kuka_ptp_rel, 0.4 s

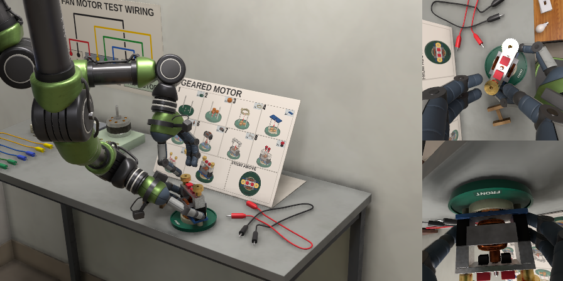R joints -47 2 55 -59 -87 12, 455 -104 46, 79 -18 -59, 22 98 0, 83, tips 0 -51 145, 12 50 146, -12 50 146. L joints -32 13 77 25 -103 36, 462 -77 146, 25 -19 -95, -96 -12 -23, 28, tips 0 23 146, 12 -22 146, -12 -22 147. Torso joints 832. Base. Camera -393 -1325 855, 55 73 -39, 79 -61 -4

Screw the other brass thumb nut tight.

R: GRIP(68.5)
L: PTP_REL {A1 0.65, A2 -6.76, A3 5.49, A4 13.36, A5 20.90, A6 25.10}
L: GRIP(28.3)
